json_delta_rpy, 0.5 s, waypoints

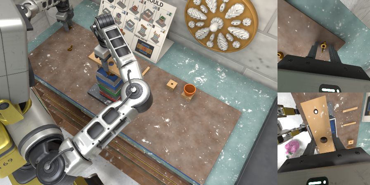R 419 63 1094, 0 -1 -100, 96 28 0, 53. L 474 592 878, -1 0 -100, 81 59 -1, 37. Base. Camera 96 -516 1893, 34 42 -84, 78 -62 0

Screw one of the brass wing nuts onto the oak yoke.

{"right": {"position": {"x": 0.0, "y": 0.0, "z": -22.0}, "rotation": {"roll": 0.1, "pitch": 0.0, "yaw": 0.1}, "grip": 0.38}, "left": {"position": {"x": 0.0, "y": 0.0, "z": -2.0}, "rotation": {"roll": 0.3, "pitch": -0.3, "yaw": -0.2}, "grip": 0.02}}
